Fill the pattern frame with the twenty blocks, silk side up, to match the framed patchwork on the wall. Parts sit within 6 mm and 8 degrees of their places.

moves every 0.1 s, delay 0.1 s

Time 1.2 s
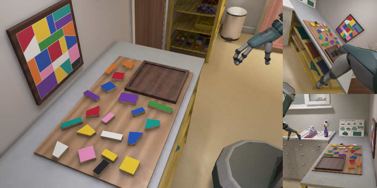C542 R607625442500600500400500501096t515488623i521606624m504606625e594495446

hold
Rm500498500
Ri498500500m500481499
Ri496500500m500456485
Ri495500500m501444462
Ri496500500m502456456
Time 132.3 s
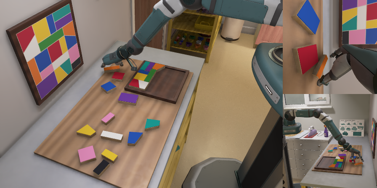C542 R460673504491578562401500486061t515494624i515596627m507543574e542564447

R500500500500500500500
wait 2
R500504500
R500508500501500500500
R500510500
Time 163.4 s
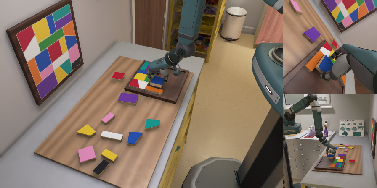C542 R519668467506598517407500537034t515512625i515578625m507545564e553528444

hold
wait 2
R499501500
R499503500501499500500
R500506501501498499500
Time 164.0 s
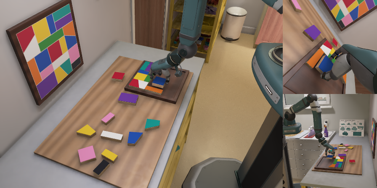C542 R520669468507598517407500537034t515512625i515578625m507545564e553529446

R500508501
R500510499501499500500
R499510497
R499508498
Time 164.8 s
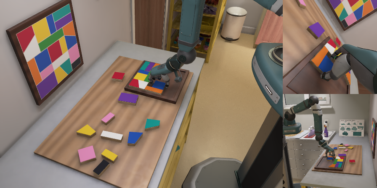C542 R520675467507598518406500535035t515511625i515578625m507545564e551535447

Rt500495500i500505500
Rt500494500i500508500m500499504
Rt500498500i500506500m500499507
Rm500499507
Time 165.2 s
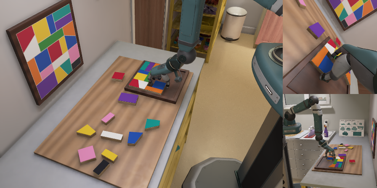C542 R520675467507598518406500535043t515506625i515584625m507544566e551535447

Rm500500506
R500498500502500503500
R501497499504501507500
R502496498506501509500m500500501
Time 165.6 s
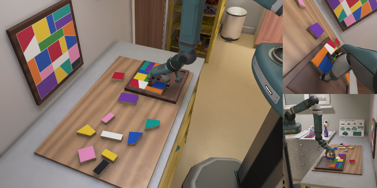C542 R520674467504598520406496535043t515507625i515586625m507544573e551535447

R502496499506500509500
R497498501504500506500
R493500503
R491500504500500501500
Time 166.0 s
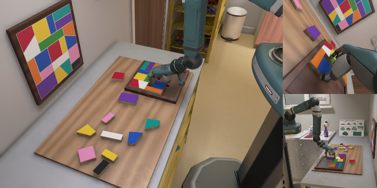C542 R519673467493596527408484535043t515507625i515586625m507544574e550538448

R491500504
R491500504
R492500503499500500500
R494500502
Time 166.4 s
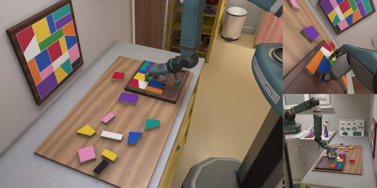C542 R515673469493596526408484535043t515507625i515586625m507544574e549538447

R496500502
hold
hold
hold
R502498499
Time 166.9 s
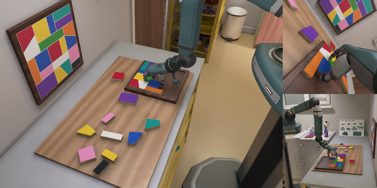C542 R514673470493596526408484535043t515507625i515586625m507544574e549538447

R503496498
R502491499
R499486501t500498500i500499500
R489487505500499499500t500502500i500495500
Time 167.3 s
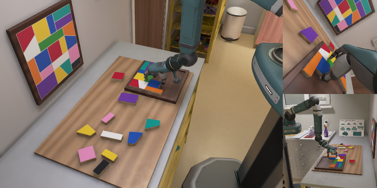C542 R514670469493596526408484535043t515507625i515586625m507544574e550536447

R477490510500498497500t500501499i500499500
R464493515500496496500t500503500i500497500
R455495519500496495500t500501500i500502500
R450498521499495495500i500502500
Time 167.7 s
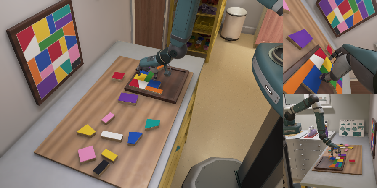C542 R503666474496597525406488531040t515508624i515583625m507544574e551532445

R449500521499495495500t500499500
R450503521500495495500
R454507519500496496500
R463510515500497497500
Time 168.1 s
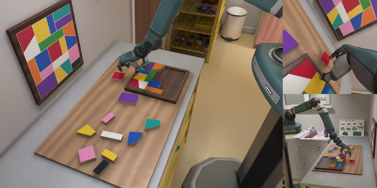C542 R481667484503597525403496525042t515508625i515585625m507544574e547539444

R472512511500498498500
R482511507500498499500
R490508503500499499500
R496504501
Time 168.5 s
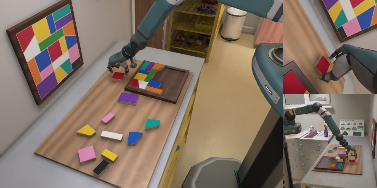C542 R470672488505597524402500522042t515508625i515586625m507544574e543550445

hold
R500500500
hold
R500500500
R500504500
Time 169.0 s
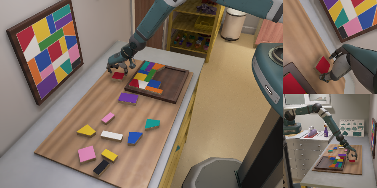C542 R470673488505597524402500522042t515508625i515586625m507544574e543552445

R500509501
R500511501
R500510500
R500505500
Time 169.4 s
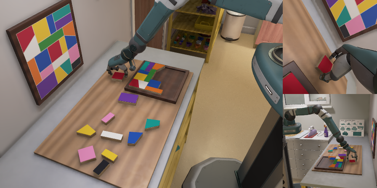C542 R470676488506597524402500522042t515508625i515586625m507544574e543555445

hold
hold
Rt500504500i500495500
hold
Ri500495500
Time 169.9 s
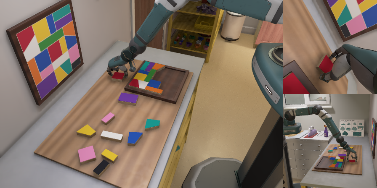C542 R470677488505597524402500522039t515509625i515583625m507544574e542556445

Rt500503500i500495500
R500501500t500503500i500495500
Rt500503500i500495500
R500500500t501502500i501497500
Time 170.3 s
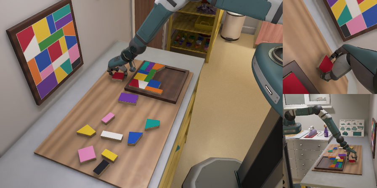C542 R469677488505597524402500522034t515512625i515579625m507544574e542556445

Rt501506499i501494499m500500497
hold
Rt500507499i500493499m500500497
Rt500507500m500500497
Rm500500497
Ri501493500m500500497
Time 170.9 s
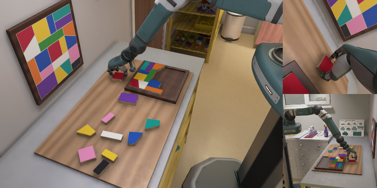C542 R470677488505597524402500522034t515512624i515578625m507544570e542556445

R500496500
R500490500m500500497
R507484499
R520478497500501500500
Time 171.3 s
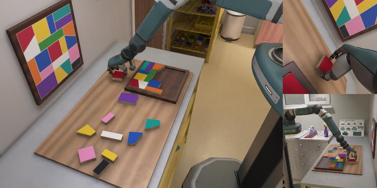C542 R470674488505597524402500522034t515512625i515578626m507544566e543554445

R535477495500502500500
R547480493500503500500
R556487491500504500500
R560494491500504499500
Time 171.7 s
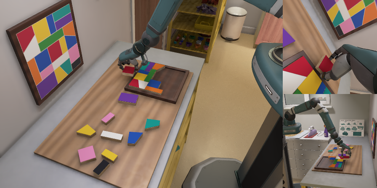C542 R486666486506597525403499525034t515512625i515578626m507544565e548539445

R561500492500505499500
R560504492500506499500
R553505493500505499500
R544506495501504499500
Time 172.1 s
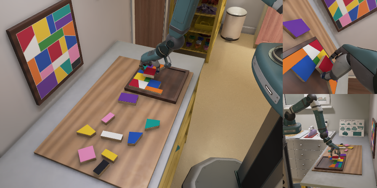C542 R512666482508597525405500532034t515512625i515578626m507544565e555530448

R533507497500504500500
R521507498
R511504499500501499500
R505502500
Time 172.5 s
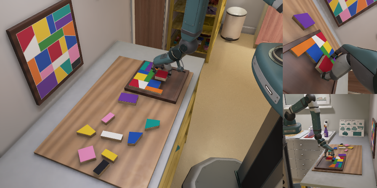C542 R524668480509596525407500537034t515512625i515578626m507544565e558529451

hold
hold
hold
R500504501
R500510501500501500500
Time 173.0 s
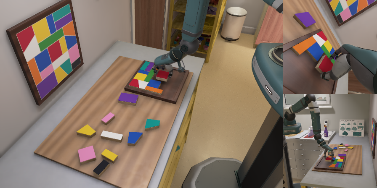C542 R525669480510596525407500537034t515512625i515578626m507544565e558530452

R500512500
R500511498500500500500
R499508498
R499505499t500505500i500495500m500501499
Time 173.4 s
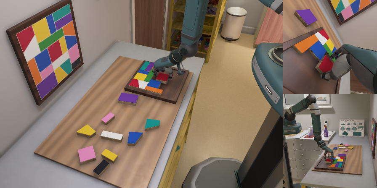C542 R525673480510597524407500537034t515512625i515578626m507544565e556534453

R500503500t500502500i500498500m500500499
Rt500499500i500501500m500499500
Rt500497500i500503500m500499501
Rt500495500i500505500
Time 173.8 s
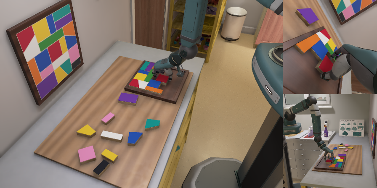C542 R525675480510596524407500537035t515511625i515579626m507544565e556535454

R500500500t500493500i500509500m500500504
Rt500497500i500506500m500500506
Rm500500506
R500499500501500501500t500501500m500500505
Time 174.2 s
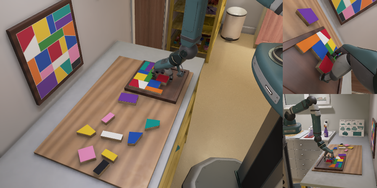C542 R525675480510597524407500537044t515506625i515587626m507543570e556535454

R501498499503500503500
R502498499505500506500m499500502
R502497499507501509500
R501497499507501509500
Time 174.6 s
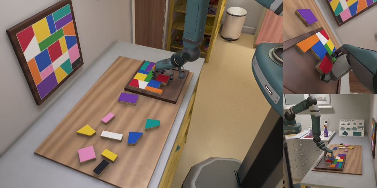C542 R525674480504595530407492537043t515506625i515587626m506543573e555536454

R497498501504500506500
R493500502
R491500503
R490500504
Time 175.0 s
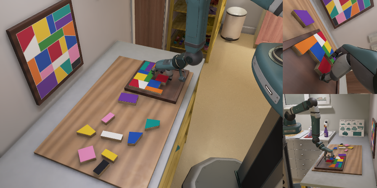C542 R523673481497594534409483537043t515506625i515587626m506543574e554539454

R491500504
R492500503499500500500
R493499502
R496499502
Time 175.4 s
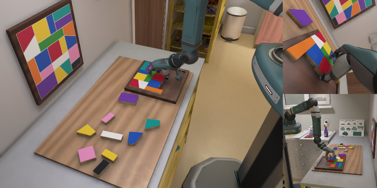C542 R519673482497594533408484537043t515506625i515587626m506543574e554539454

hold
hold
hold
R501499499
R503497498
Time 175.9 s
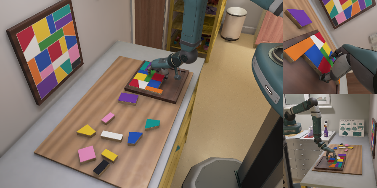C542 R519673483497594533408484537043t515506625i515587626m506543574e554539454

R502491499
R499487498t500503500i500497500
R490487487499497500500
R479489475498494499500t500503500
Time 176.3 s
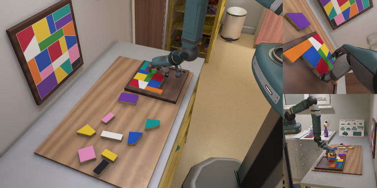C542 R519669481496594533408484536042t515507625i515586626m506543574e555536453

R469492464496491498500t500503500i500497500
R463495457496490498500t500503500i500497500
R460497453496489498500t500503500i500497500
R460498452496489498500t500499500i500500499
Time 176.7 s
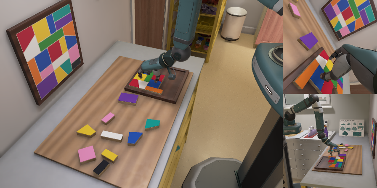C542 R505666465494596527404488524037t515511625i515582626m506543574e550531442

R459500451496489498500t500503500i500496500m500500499
R459503451496489497500t500502500i500499500m500500501
R459505451496490497500t500503500i500496500m501500500
R459506451496491497500t500499500i500500499m500500501
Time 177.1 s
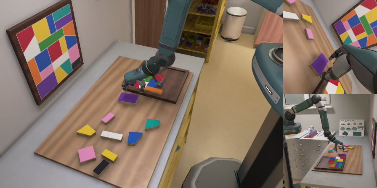C542 R488667444495598521401493508033t515513625i515580626m506543574e543531429

R460507452496491497500t500501500i500501500
R463508454497492497500
R468508460498494498500t500501500
R475507468498495498500
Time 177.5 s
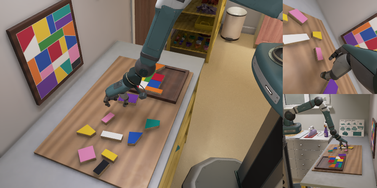C542 R472670425498599516400498496033t515514625i515580625m506543574e537537416

R483506478
R490505486499498500500
R495503493
hold
